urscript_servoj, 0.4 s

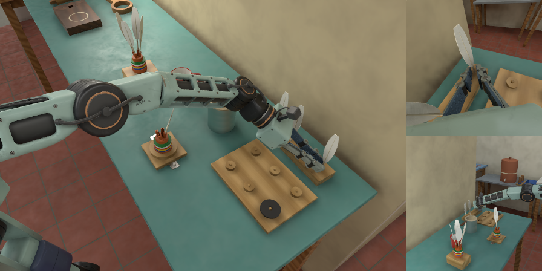R joints -46 95 -25 23 -40 47 -89, 768 368 50, 78 -27 -56, -28 -96 8, 15. Torso joints 426. Base. Camera 504 -118 693, -5 65 -75, 100 7 0
servoj([-0.7963, 1.6659, -0.4319, 0.4099, -0.6901, 0.8123, -1.5565])
rq_move(227)
set_torso([0.426])
set_base([0.000, 0.000, 0.0000])

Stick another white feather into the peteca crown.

servoj([-0.7941, 1.6680, -0.4311, 0.4042, -0.6897, 0.8136, -1.5594])
rq_move(253)
